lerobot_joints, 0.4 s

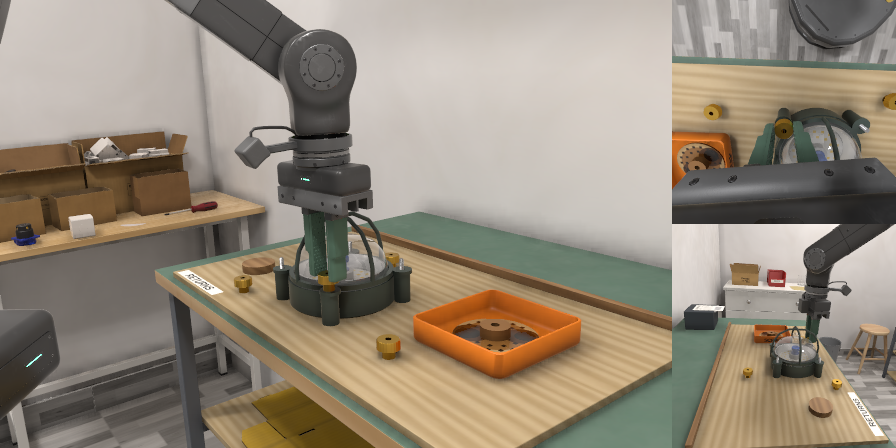R joints -15 38 89 0 52 149, 542 66 78, 0 0 -100, -72 69 0, 23. Torso joints 413. Camera 616 -608 298, -9 97 -24, 100 8 -5
{"j1.pos": -15.4, "j2.pos": 38.3, "j3.pos": 89.5, "j4.pos": 0.2, "j5.pos": 52.1, "j6.pos": 149.3, "grip.pos": 21, "t1.pos": 413.5}

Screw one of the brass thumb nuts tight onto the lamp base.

{"j1.pos": -15.5, "j2.pos": 38.4, "j3.pos": 89.5, "j4.pos": 0.1, "j5.pos": 51.8, "j6.pos": 149.4, "grip.pos": 35, "t1.pos": 413.4}
